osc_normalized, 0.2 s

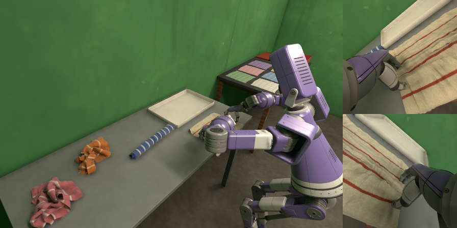R 463 -166 854, 1 0 -100, 100 1 1, 65, tips 15 6 124, 21 86 125, 4 86 125, -13 87 122. L 469 136 855, 1 0 -100, -100 0 -1, 43, tips 15 -18 125, 21 -76 125, 4 -76 125, -13 -76 122. Base. Camera 20 1061 1702, 53 -64 -56, -75 -66 5

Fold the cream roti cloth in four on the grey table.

[0.000, 0.000, 0.000, 0.000, 0.000, 0.000, -0.10, -0.001, 0.029, 0.000, 0.000, -0.019, 0.000, 0.000, -0.022, -0.001, 0.000, -0.016, 0.000, -0.001, -0.001, -0.003, 0.000, 0.000, 0.000, 0.30, 0.000, -0.020, 0.000, 0.000, 0.013, 0.000, 0.000, 0.021, 0.000, 0.000, 0.022, 0.000, 0.000, 0.000, 0.000]
